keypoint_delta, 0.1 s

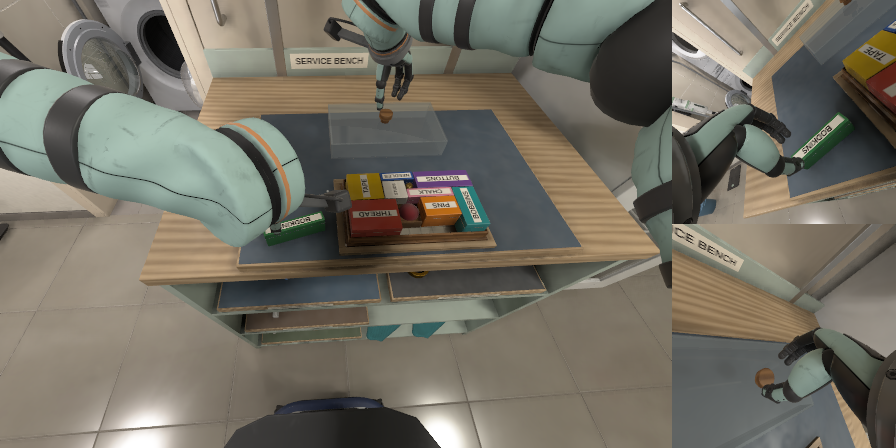R 110 293 494, 0 100 0, 67 0 74, 42, tips 13 12 105, 17 67 105, 3 67 105. L -88 317 223, -1 100 0, 33 0 -94, 33, tips 13 -17 104, 17 -62 105, 4 -62 105. Base. Head -3 39. Camera 405, 1 83 55, 100 -2 0

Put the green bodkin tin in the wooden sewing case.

R500500500497500497503500503t500500500i500500500m500500500 L500503500501499495498499504t500500500i500500499m500500500 B500500500
